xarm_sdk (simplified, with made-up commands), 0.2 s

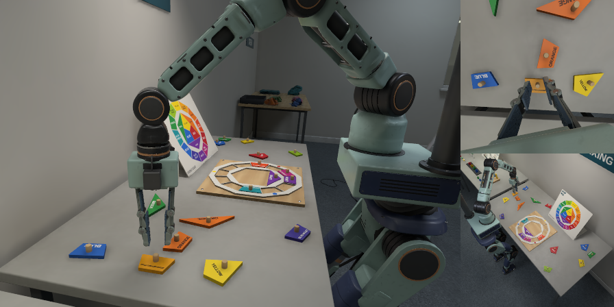R 516 306 64, 0 -1 -100, -94 -33 0, 32. Base. Camera 260 827 427, 18 -94 -29, -98 -20 4
arm.set_servo_cartesian([516.0, 306.0, 64.3, 179.7, -0.3, -70.5])
arm.set_gripper_position(195)
base.move(0.0, 0.0, 0.0)

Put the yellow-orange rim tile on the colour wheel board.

arm.set_servo_cartesian([521.5, 312.7, 62.4, 180.1, -0.1, -72.9])
base.move(-0.2, -0.3, 0.0)
